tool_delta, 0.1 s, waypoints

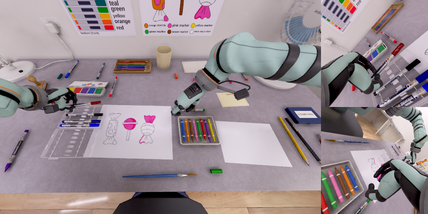R 76 315 183, 0 100 1, -92 0 -39, 10, tips 14 23 91, 14 56 92, 5 36 63. L -327 340 227, 1 100 0, 8 0 -100, 0, tips 16 -29 91, 16 -46 91, 6 -38 53. Base. Head 0 33. Camera 387, 0 84 55, 100 0 0

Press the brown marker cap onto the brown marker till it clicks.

R500501500500500499501t500500500i500500500m500500500 L500500509500506515499t501492497i501505497m500501501 B500499500 E503501
